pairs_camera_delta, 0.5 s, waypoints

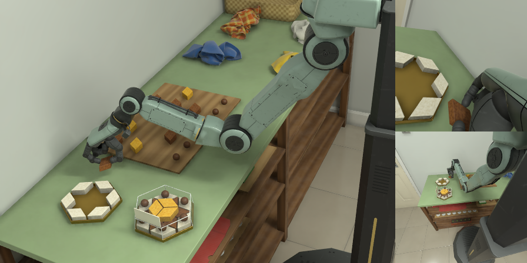R -308 105 1866, 8 81 58, -99 3 10, 16, tips 22 31 128, 23 80 130, 8 53 78, -13 50 69. Base. Camera 1996, -8 -81 -58

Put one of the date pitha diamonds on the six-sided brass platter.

position x=-55 y=+65 z=-79 rotation rx=+1.4 ry=+12.3 rz=+9.2 grip=-4 thumb thumb_x=+0 thumb_y=+2 thumb_z=-1 index index_x=+0 index_y=-3 index_z=-1 middle middle_x=+0 middle_y=+0 middle_z=+0 ring ring_x=+0 ring_y=+0 ring_z=+0 | base forward=+0 left=+0 turn_left=+0.0
